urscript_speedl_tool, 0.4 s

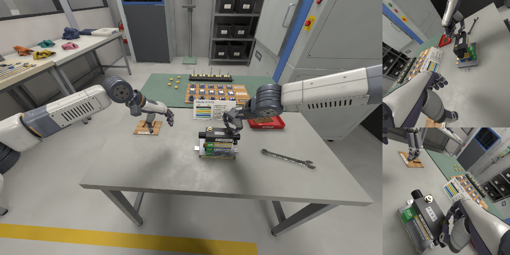R 160 408 426, 0 100 0, -39 0 92, 5, tips 17 33 106, 18 61 108, 6 45 63, -10 43 56, -22 42 50. L -125 404 439, 0 100 0, -85 1 -53, 71, tips 15 -4 125, 21 -89 126, 4 -89 126, -12 -90 122, -28 -92 108. Base. Head -2 43. Camera 533, 0 68 73, 100 0 0

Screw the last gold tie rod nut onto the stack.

speedl(in_tool([0.000, -0.003, -0.002, -0.01, 0.00, 1.65]), a=5) # right
rq_move(255) # right
set_thumb([0.000, 0.000, 0.000]) # right
set_index([0.000, 0.000, 0.000]) # right
set_middle([0.000, 0.000, 0.000]) # right
set_ring([0.000, 0.000, 0.000]) # right
set_little([0.000, 0.000, 0.000]) # right
speedl(in_tool([0.000, 0.000, 0.000, 0.00, 0.00, 0.00]), a=5) # left
rq_move(66) # left
set_thumb([0.000, 0.000, 0.000]) # left
set_index([0.000, 0.000, 0.000]) # left
set_middle([0.000, 0.000, 0.000]) # left
set_ring([0.000, 0.000, 0.000]) # left
set_little([0.000, 0.000, 0.000]) # left
set_base([0.000, 0.000, 0.000])
set_head([0.00, 0.00])
